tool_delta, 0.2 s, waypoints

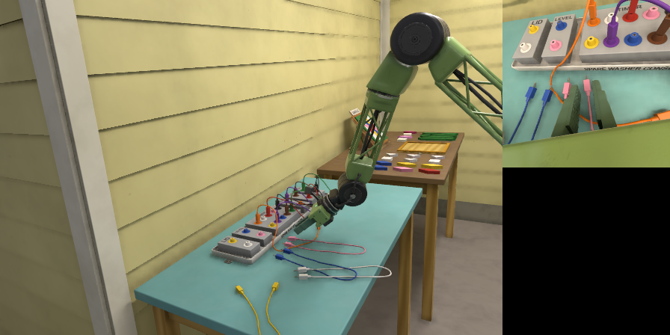R 107 542 1155, -73 64 23, 30 0 95, 22. Base. Camera 1400, -2 26 97, 100 8 0

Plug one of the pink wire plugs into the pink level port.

R496498524497500503500 B500500500
